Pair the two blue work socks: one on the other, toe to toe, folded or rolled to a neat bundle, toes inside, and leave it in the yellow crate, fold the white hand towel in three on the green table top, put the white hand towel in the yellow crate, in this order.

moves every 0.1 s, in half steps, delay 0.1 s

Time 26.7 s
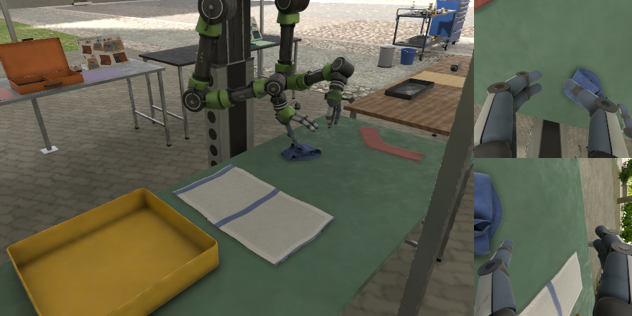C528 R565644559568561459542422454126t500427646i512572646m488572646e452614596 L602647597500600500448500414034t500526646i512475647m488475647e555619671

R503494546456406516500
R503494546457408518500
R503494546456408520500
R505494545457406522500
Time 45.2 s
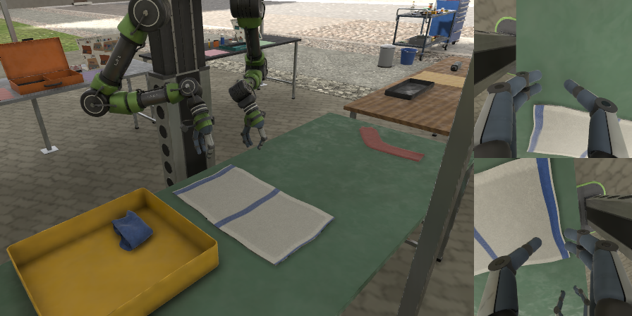C528 R461647526500600500443500583035t500473646i512525647m488525646e366599541 L509662571500600500577500437034t500526646i512475647m488475647e516605666

B496447500
B497454500
L504500503 B497462499
B498471499
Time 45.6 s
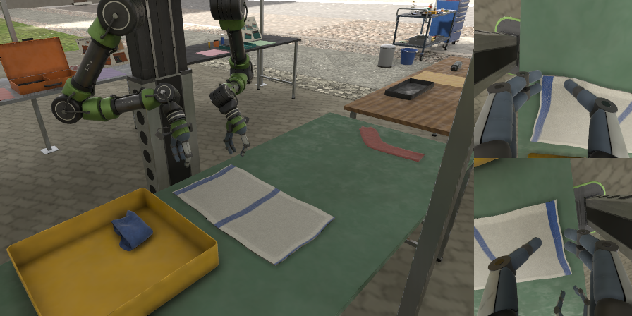C528 R445647513500600501444500583035t500473646i512525647m488525646e350599528 L493662558500600500577500437034t500526646i512475647m488475647e500605653

B498480500
B499489500
hold
hold
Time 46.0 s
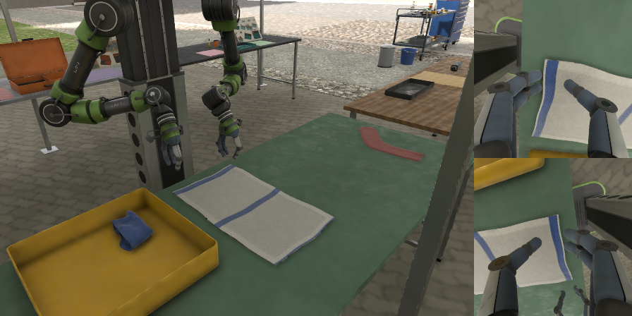C528 R441647510500600500444500583035t500473646i512525647m488525646e346599524 L489662554500600500577500436034t500526646i512475647m488475647e496605650

hold
hold
hold
hold
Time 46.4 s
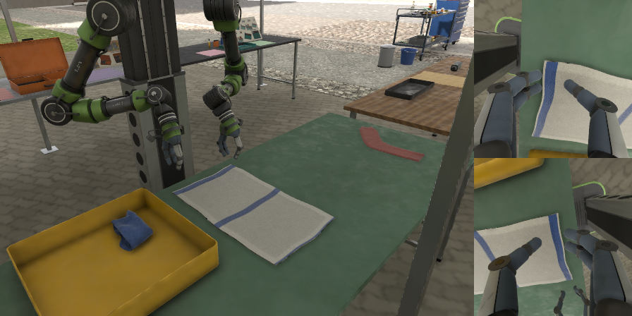C528 R442647510500600500444500583035t500473646i512525647m488525646e346599525 L490662555500600500577500436034t500526646i512475647m488475647e496605649

R498530501 L496510502
R499562503 L498520505
R498598505 L497532508500502500500
R498612505 L496538509
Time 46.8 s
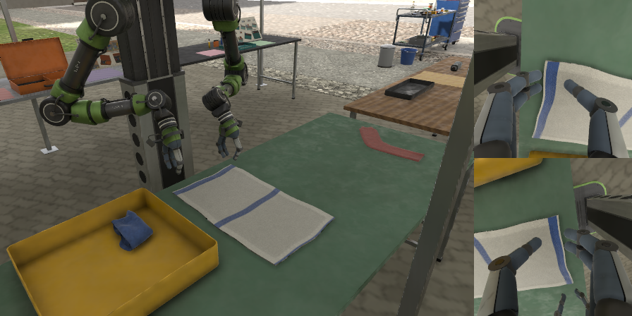C528 R441655510500600500444500583035t500473646i512525647m488525646e345598524 L489665555500600500577500436034t500526646i512475647m488475647e497605650

R497606504 L495542507
R497590504 L497544506
R498572501 L497546504
R499556503t500503500i500498500m500498500 L499544503i500501500
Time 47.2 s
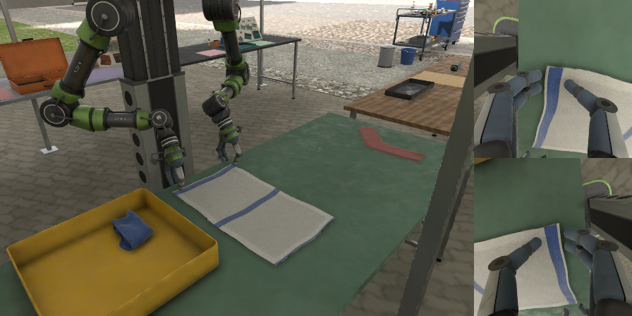C528 R441672511500600500444500583035t500473646i512525647m488525646e346599523 L488672556500600500577500436034t500526646i512475647m488475647e498604650

R502536499t500505499i500496499m500497500 L502532499t500496499i500503499m500503499
R503516496t500503500i500496500 L505516497t500496500i500504500m500504500
R502510495t500503499i500497499 L505508497t500496499i500503499m500503499
R502508495501502502500t500511497i500492498m500492498 L505506497t500489497i500509498m500509498
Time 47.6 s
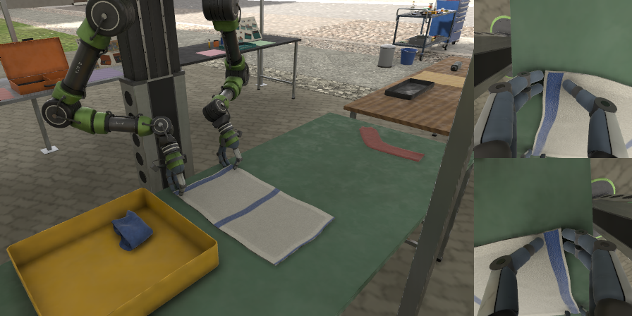C528 R441675510501600500444501583027t500478644i512522646m488523646e347600523 L489675556501600499577499436028t500523645i512478646m488478646e497605649

R503508494t500519493i500485495m500485495 L506506495t500481493i500515495m500515495
R503506494t500520492i500484494m500484494 L506506495t500480492i500516495m500516495
R503504494t500515495i500487496m500487496 L506502495t500485494i500513496m500513496
R503500494i500490497m500491497 L505500497t500490497i500510498m500510498
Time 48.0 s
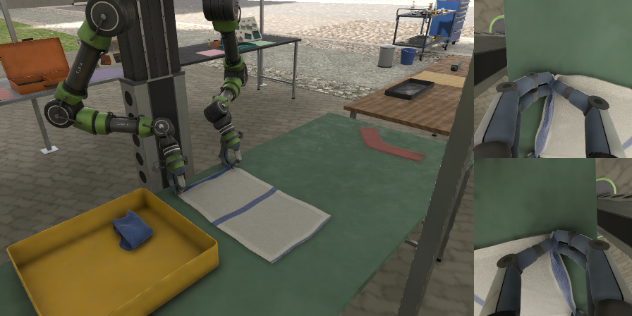C528 R442676509500600500444500583000t500494639i512510643m488510642e348601525 L490676555500600500577500436000t500506639i512491643m488490643e495605649

R503500494t500509497m500491498 L507498496m500509497
R503500494t500510496i500489496m500490497 L507500496t500490496i500510497m500510497
R504500491i500489496 L508500494t500489495i500511496m500511496
R504500491t500511495i500488496m500489496 L506500495t500488495m500512496
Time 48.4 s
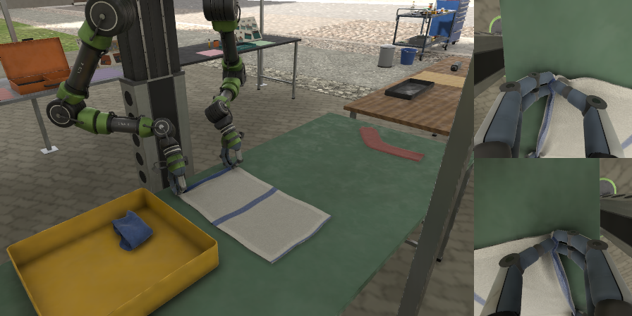C528 R443676508500600500444500583000t500494640i512509644m488510644e349601528 L491676554500600500577500436000t500506640i512492644m488491644e493606649

R504502491 L508500494
R503502494m500489496 Li500511495m500512495
Rt500512494i500488495m500488495 L505502497t500487494i500512495m500513495
hold
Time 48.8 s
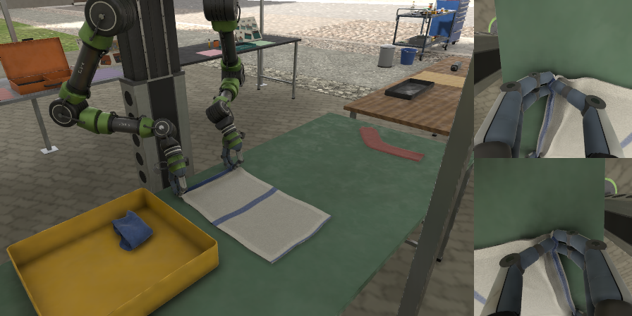C528 R444676507500600500444500583000t500494641i512509644m488509644e350602530 L492676553500600500577500436000t500506641i512492644m488491645e492606648

hold
Lt500487493i500513494m500514494
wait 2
R508472489501500502500 L509472491503500501500
R518442477505500504500 L520442478505500504500
R534406462508500507500i500488495 L536406461508500507500t500486493
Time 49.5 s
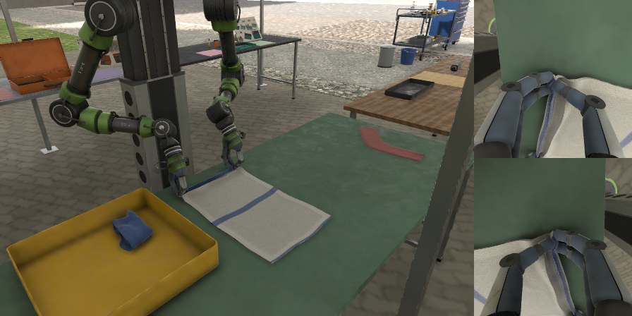C528 R444674506500600501444499583000t500494641i512508644m488509644e351603532 L493674552500600500577500436000t500506641i512492644m488492645e489607648

R547386447509500509500 L549386447511500508500
R561382430513500511500 L564382429513500511500
R574392417516498514500i500488495 L578392415516500514500
R584414405518498518500 L590414404519502515500
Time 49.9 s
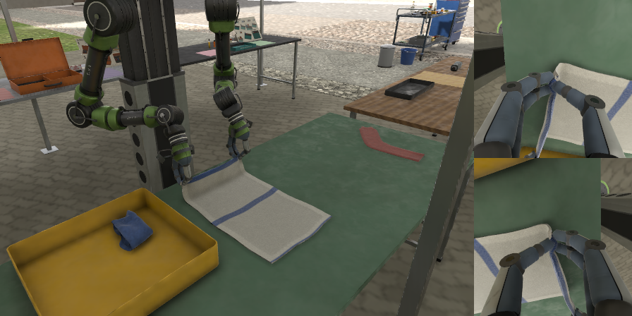C528 R452656497495600507445491583000t500494641i512508644m488509644e370612539 L501656543494600506577509436000t500505641i512492644m488491645e479614631

R589438398519498519500t500513494 L595438397520502517500
R590470400519500519500 L594472400520502517500
R584500405518500518500m500488495 L588502405520500517500
R578530415516500514500i500487494 L581530413516500514500
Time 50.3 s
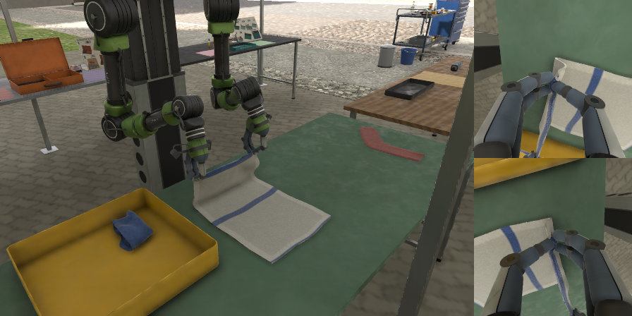C528 R467647481484597518446476581000t500495641i512508645m488509644e402619526 L516646526484597518574524438000t500505641i512492644m488491645e485619599

R570550421514500513500 L574548421515500512500
R562560432513500511500 L565560430513500511500
R555564440512500510500 L556564439512500510500
R543562453508500507500 L545562452508500507500
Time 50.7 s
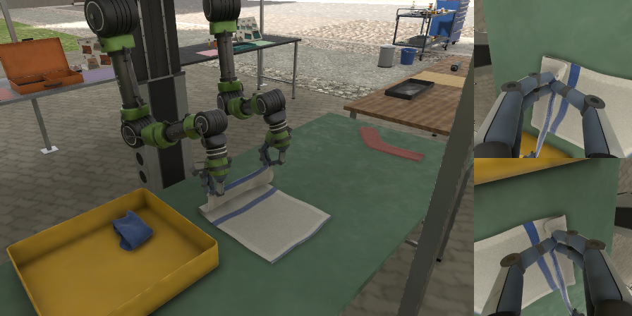C528 R479654467476593527449464578000t500495641i512508645m488509645e418618515 L528654512476593527572536440000t500505641i512492645m488491645e494617581

R531558464505500506500 L533558463505500504500
R521552476 L523552475504500503500
R518546482502500504500 L517546480
R515530485t500505498i500494497m500494497 L514530484501498502500t500494497i500506497m500507497
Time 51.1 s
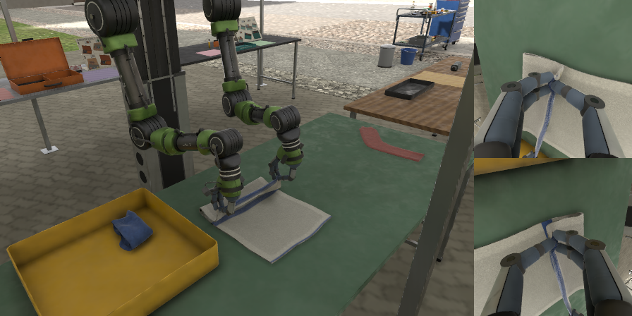C528 R485664461472591531450459576000t500495641i512508645m488509645e424616509 L535664506472591531570541442000t500505641i512492645m488491645e498614574

R513514486t500491503i500507501m500506501 L513514486t500509502i500493501m500494500
R509504491t500480504i500515502m500514502 L509504491t500520504i500484502m500485501
Rt500479504i500516502m500515502 L503500496499500498500t500521504i500483502m500484501
Li500488501
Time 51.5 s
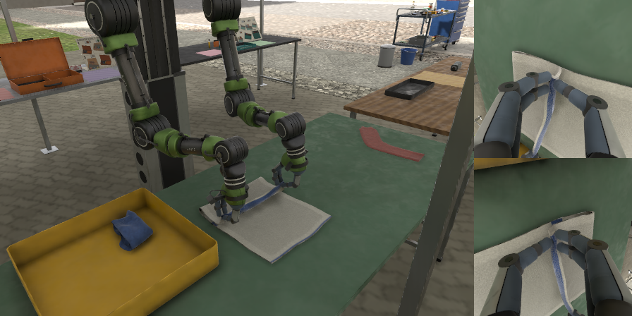C528 R487666458471590532450458576018t500482644i512517646m488518646e426615507 L537666503471590532570542443018t500518644i512483646m488483646e500613572

Rt500495501i500505500m500505500 L496500502t500505501m500495501
R499498503 Lt500501500i500499500
hold
hold
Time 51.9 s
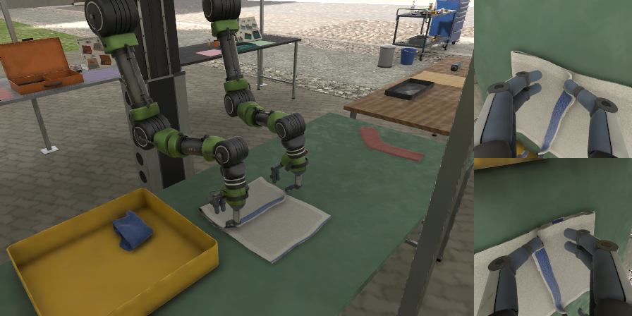C528 R487666458471591531450458576034t500474646i512525646m488525646e426615508 L537666503472591532570542443034t500526645i512475647m488475647e499614572

hold
R497498504
R498498505
hold
hold
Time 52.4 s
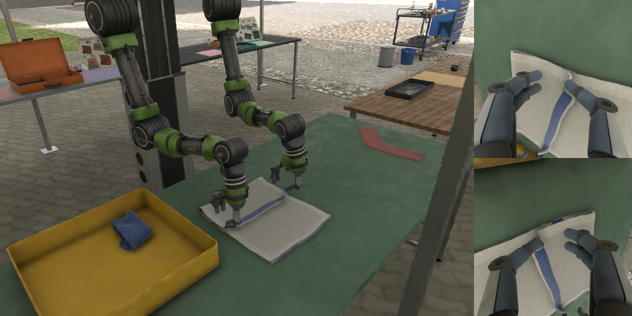C528 R487666459472591531450458576034t500474646i512525646m488525646e426615508 L537666503472591531570542443034t500526645i512475647m488475647e499614572

hold
R498472501499500498500 L500472500499500498500i500499500
R504446495495500496500 L504446495495500496500
R529442469488502490500 L528442467488498490500
R559460440483502484500 L555460436483498484500
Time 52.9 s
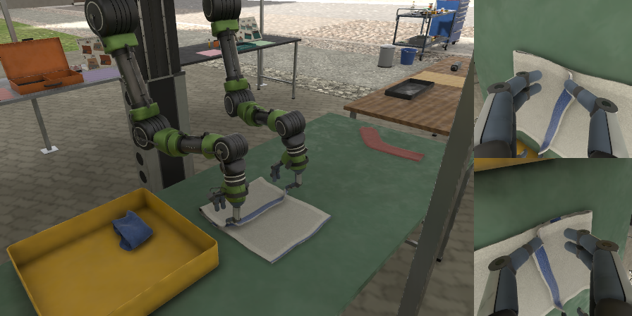C528 R488661458473592530450460577034t500474646i512525646m488525646e426615507 L537661502473592530571540442034t500526645i512474647m488475647e500613571

R584486414476502481500 L577486409477498478500
R597504400475502477500 L589504393476498476500
R600514397474500475500 L592514390474500475500
R598516398474500475500 L591516392474500475500
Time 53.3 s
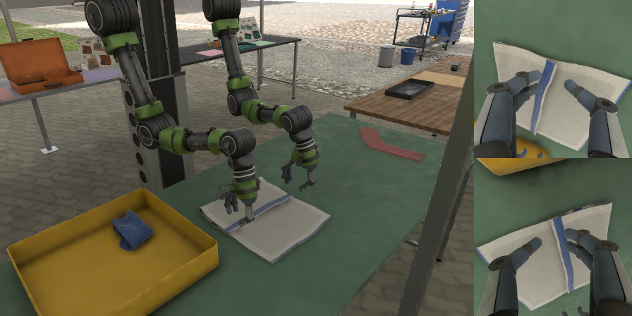C528 R502659444483597518447476581034t500474646i512525646m488525646e435611500 L550659487484597518575524439035t500526645i512474647m488475647e505608562

R589516407475500477500 L585514402475502477500
R579512418478498480500 L575512414476502481500
R562510437482498482500 L559510431481502485500
R546508454486498487500 L543508448485502488500
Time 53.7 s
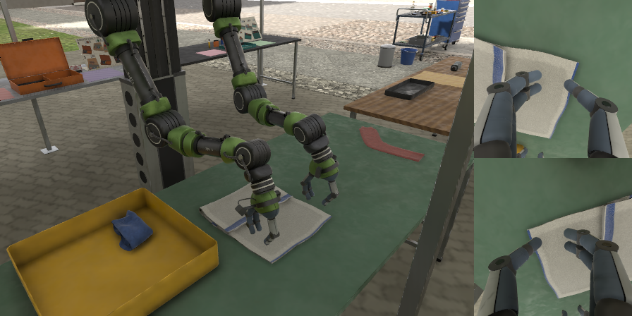C528 R517662427495600505445493583034t500474646i512525646m488525646e443605493 L565662470496600505577507436035t500526645i512474647m488475647e511602553

R526506473491500491500 L524504472
R512500489 L510502488
hold
hold
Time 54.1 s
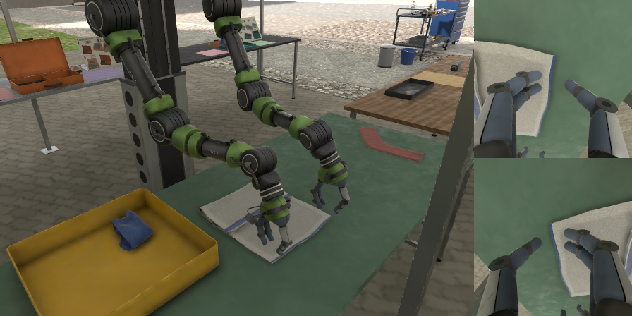C528 R522663422500600501444499583034t500474646i512525646m488525646e445604492 L569663464500600500576500435035t500526645i512474647m488475647e513600551

hold
hold
R497514513500496500500 L495512516500496500500
R496528522500494500500 L491528530500494500500
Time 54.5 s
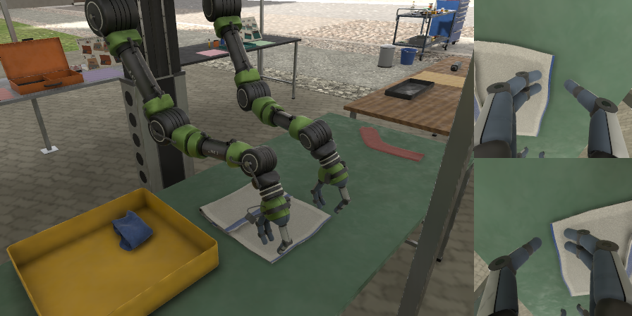C528 R522663423500600500444500583034t500474646i512525646m488525646e445604492 L569664464500600500577500436035t500526645i512474647m488475647e512600551

R496546522 L491546530
R497554515 L494554519
R498554505 L499554507
R499548503t500502500i500498500m500498500 L499548503t500498500i500503500m500502500
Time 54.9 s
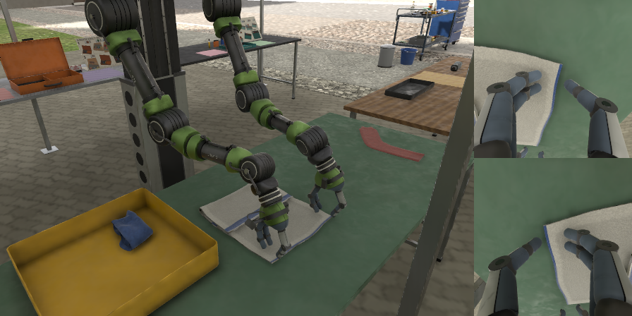C528 R522672426500600500442500581034t500474646i512525646m488525646e444605493 L568672468500600500578500437035t500526645i512474647m488475647e512602553

R497532504t500505499i500497500 L496530502t500496499i500503499m500504499
Rt500504500m500497500 L494514505t500497500i500503500m500504500
R493508508t500504499 L491508509t500496499i500503499m500503499
R493508508t500511496i500491498m500491498 L492508506t500490497i500507499m500507498
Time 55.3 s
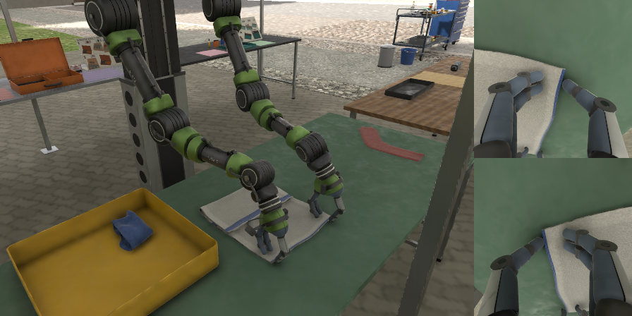C528 R521675426500600500442500582027t500478645i512522646m488522646e444604493 L567675468500600500578500437026t500523645i512479645m488479646e512601553

R493506508t500520492i500485496m500485496 L492506506t500497500i500502501m500503501
R493506508t500520491i500484495m500484495 L492504506t500498502i500501502
R493504508t500514494i500487496m500487496 L493504508t500499502i500501502m500501502
R493502508t500510496i500490497m500490497 L491506509t500497501i500502501m500503501
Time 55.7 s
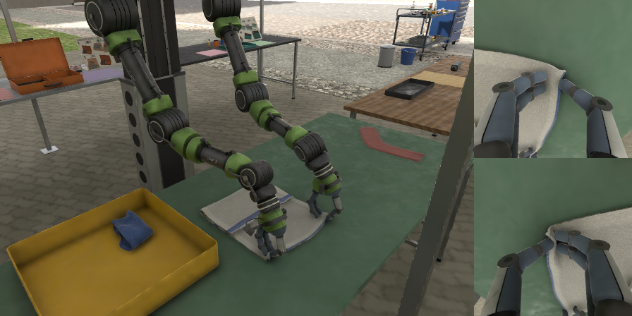C528 R521676427500600500442500582000t500493639i512510643m488510643e443605494 L567675469500600500578500438017t500518646i512483646m488484646e511602554

R493500508 L491506509t500496500i500503501m500503501
R493502508i500490497m500491497 L491506509t500495500i500503501m500503501
R493502508t500511496m500490497 L491506509i500502501m500503501
R491502509i500489496 L491506509t500495500i500503501m500503501
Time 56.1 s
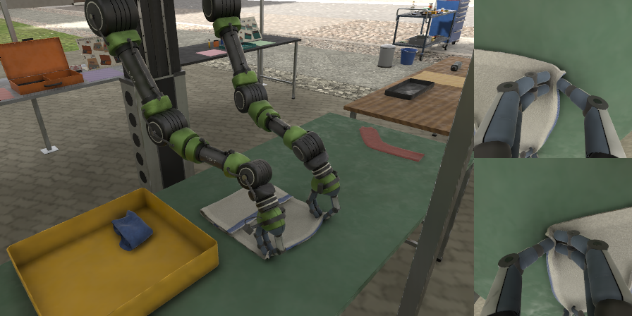C528 R520676428500600500442500582000t500493640i512510644m488509644e442606495 L566675470500600500578500437007t500513646i512488645m488489646e510603555

R491502509t500512495m500490496 L491506509t500495500i500503501m500503501
R492504511t500513494i500488495m500489495 L491506509t500494500i500502501m500503501
Lt500494500i500503501m500504501
Lt500498499i500504501m500504501
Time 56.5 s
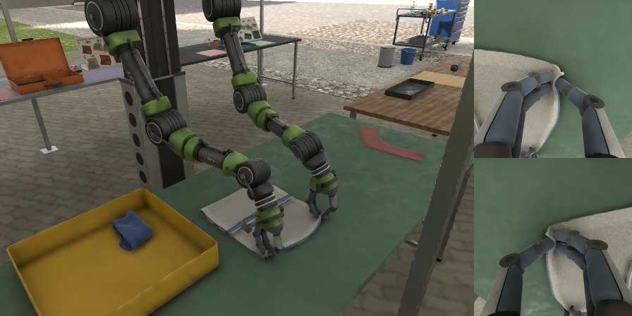C528 R519676429501600500442500582000t500494641i512510644m488509644e441607496 L565675470500600500578500437002t500511647i512491646m488492647e509604556

Li500504500m500505500
Li500506500m500501500
hold
Lt500493497i500502499m500503499
R492488506500500500500 L491494509499500498500t500484493i500508496m500510496
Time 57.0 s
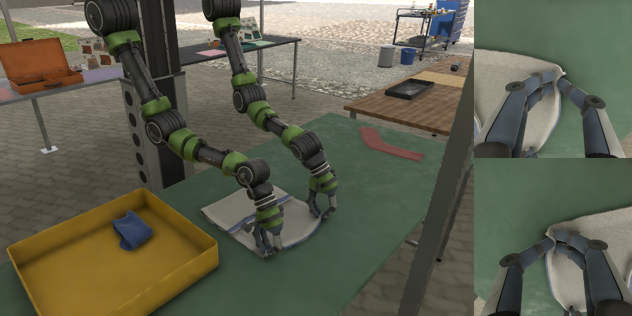C528 R519676429501600500442500582000t500494641i512510644m488509644e441607496 L564675471500600500578500437002t500514647i512494647m488494647e509604556

R484460517497500499500 L483466520t500476488i500514492m500516492
R469424532494500497500 L470428533495500496500t500473485i500518491m500519490
R453390549491500491500i500487495 L454392551491500491500
R436380567487500489500 L436380567487500489500
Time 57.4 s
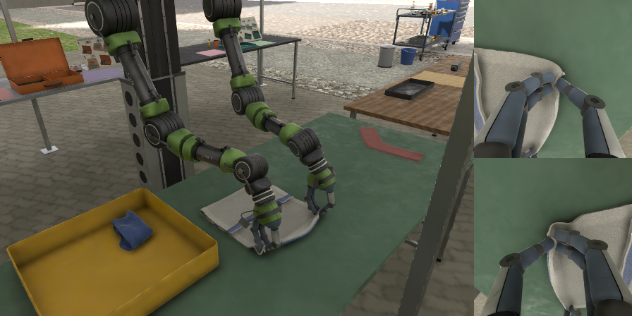C528 R516668432502600498442502581000t500494641i512510644m488509644e434612502 L562668474502600498578498438000t500512646i512494646m488495646e504610564

R422384581486500487500m500488495 L421384583486500487500
R413402592484500486500t500513494 L411402593484500486500
R405424599483500484500 L404424601483500484500m500518491
R402452602482500482500t500514493 L402452602482500482500
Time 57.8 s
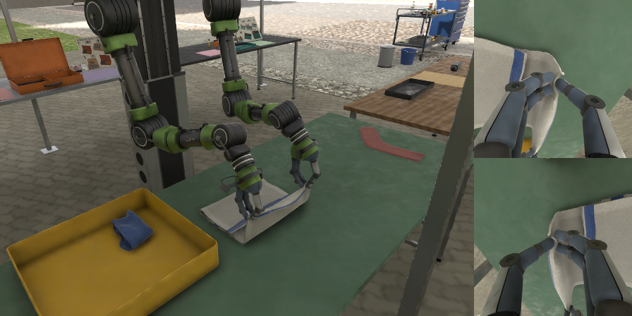C528 R504650445510599489443515581000t500494641i512510645m488509644e417618516 L549650487510599489577485438000t500512646i512494646m488495646e492617583

R405484599482500482500i500487494 L404482601482500482500
R409514594483500484500 L410514596485500483500i500517491
R415538589485500485500m500488495 L416538591485500485500
R424554580486500487500 L423554582486500487500
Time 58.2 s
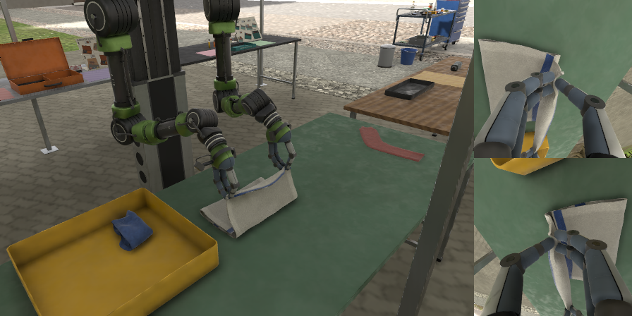C528 R488647462520596479445529578000t500494641i512510645m488509644e392618531 L533647504520596479575471441000t500512646i512495646m488495646e482619608

R433562571487498489500 L431562572487500489500
R444562561490498489500 L443562559488500490500
R455556548491498491500 L456556545491500491500
R466552535495500494500 L466552535
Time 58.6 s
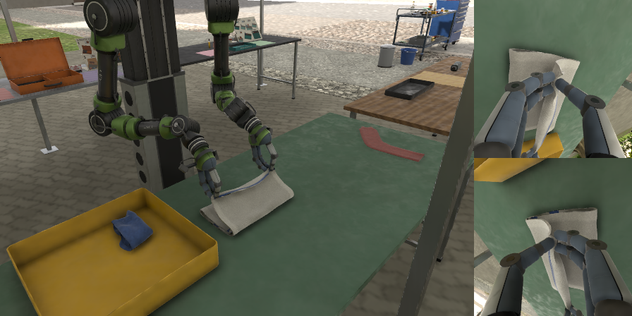C528 R477657473527592472447538576000t500494641i512510644m488509644e373613538 L522657515527592472573462443000t500512646i512495646m488495646e480616627

R475548526495500496500 L475548526495500496500
R481538521t500511495i500489496m500491496 L480538522t500477487i500514493m500515492
R482520518t500499499i500499499m500501499 L483522520t500491494i500500498m500501497
R487506514t500485503i500511502m500512502 L486506516t500508498i500486500m500486500
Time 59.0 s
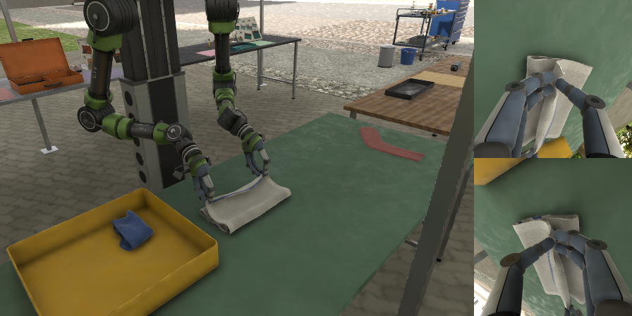C528 R473665478529591470448541575000t500494642i512510645m488509644e368611538 L518665520529591470572458444000t500512646i512495646m488495646e482614632

R491500509t500481504i500515502m500516502 Lt500514500i500481501m500480501
Rt500482504i500515502m500514502 Lt500516501i500481502m500480502
Rt500491502i500508501 Lt500509501i500490501m500490501
Rt500497500 Lt500503500
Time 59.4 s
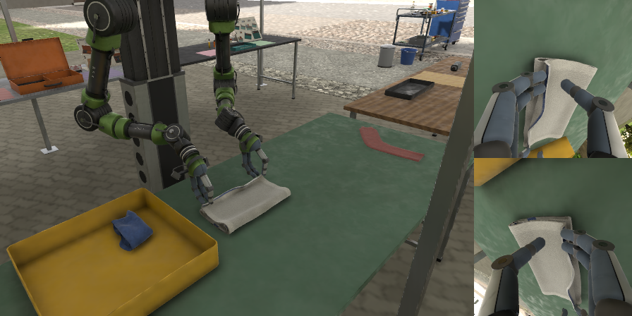C528 R472665479529591470448542575031t500475646i512523646m488523646e366610538 L517665521529591470572458444032t500525645i512476647m488476647e482613633

Rm500501500
hold
hold
R498478501507506492500t500497500i500503500m500503500 L500478500493494508500t500503500i500497500m500497500
R497460499520516483500 L501460502484484522500
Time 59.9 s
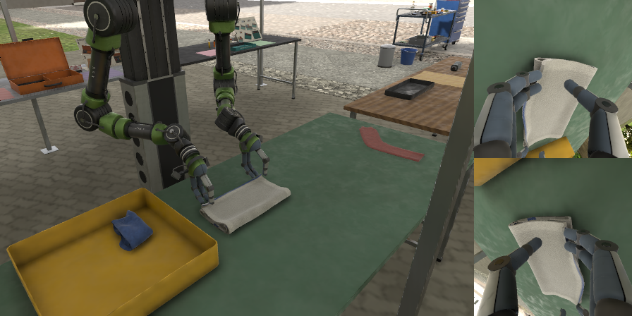C528 R472665479529591470448541575034t500474645i512525647m488525646e366610538 L517665521529591470572458445035t500527645i512475647m488475647e482613634

R496456497546538463500 L504456503467464549500i500498500
R495468496569558446500 L505468504450446573500
R496478493583572435500 L508478503439430588500
R498482492586578431500 L508482503437424591500
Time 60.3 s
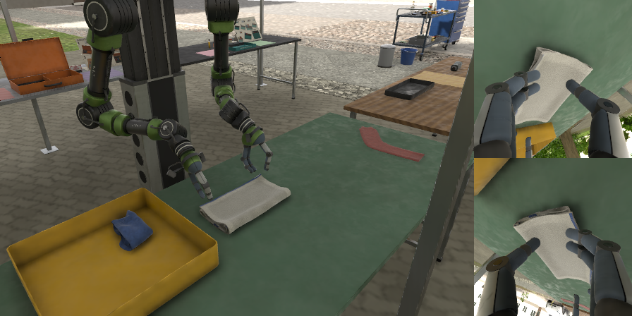C528 R472659479544589487476526594040t500471645i512528647m488528646e368609547 L517659521510589455592475470040t500529645i512472647m488472647e475612636

R499486489584580432500 L509486500440420589500
R499488489581580435500 L511488499443420586500
R502492490577580440500 L512490496447420581500
R503494489574578444500 L510494497450420578500
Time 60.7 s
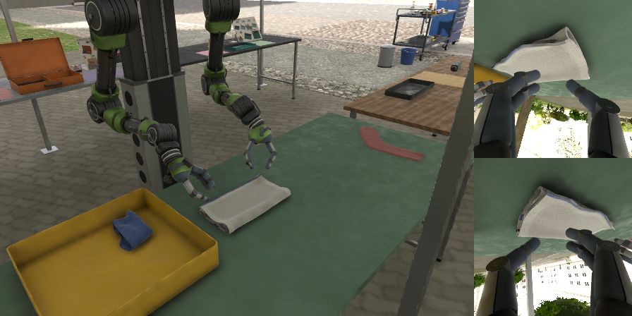C528 R472656478574567498523477595040t500471645i512528647m488528646e373608555 L518656520495568427596524516040t500529645i512472647m488472647e467611636

R504496491573576449500 L509496495455420575500
R503498489570576453500 L509498495458422571500
R504498491566574457500 L510498493463424568500
R506498490563574461500 L508500494466426565500
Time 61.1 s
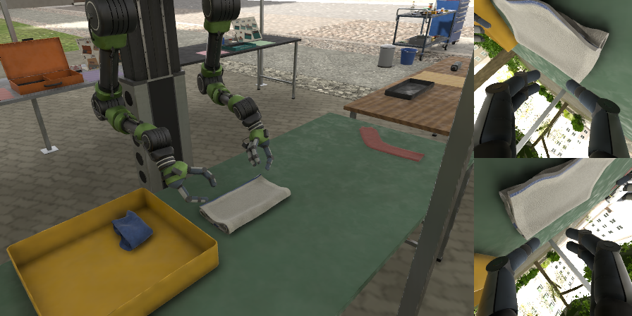C528 R473655476588545485545433559040t500471645i512528647m488528646e374608557 L520655519508547412561568541040t500529645i512472647m488472647e465610637

R507500492562572463500 L507498492468426564500
R507500492561572466500 L507498492471426562500
R507500492562572468500 L508498489474426563500
R509498491561572471500 L508498489477428564500
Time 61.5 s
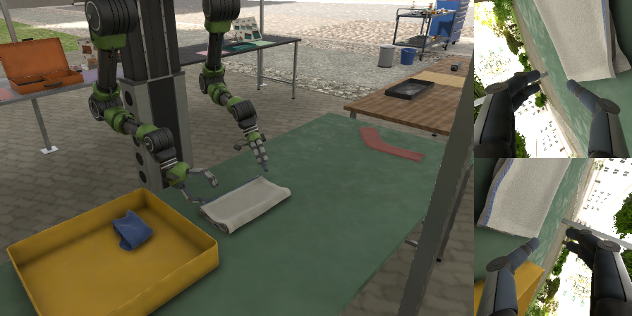C528 R475654474585536462542410510040t500471645i512528647m488528646e371608554 L522654518531538413511590543040t500529645i512472647m488472647e469611637

R509498491562572472500 L508498489478426563500
R511498490564574476500 L508498489481426564500
R511498490567576477500 L510498488482424566500
R512498489569576480500 L510500488486422568500
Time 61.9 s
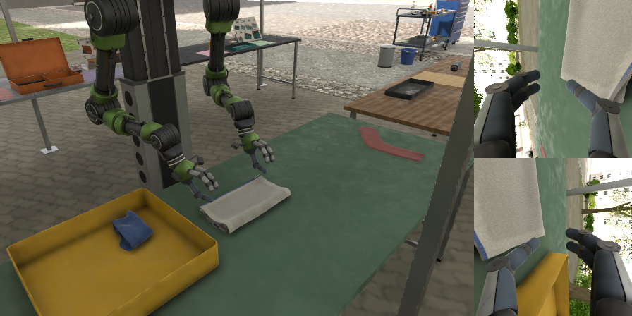C528 R476654472570541442521410461040t500471645i512528647m488528646e372610548 L524654516552543426461589525040t500529645i512472647m488472647e473613633

R511500487571578481500 L510502488487420572500
R511502487575580484500 L511504487491418574500
R510506488579584488500 L512506489496416579500
R510508488584584493500 L512508489497414582500
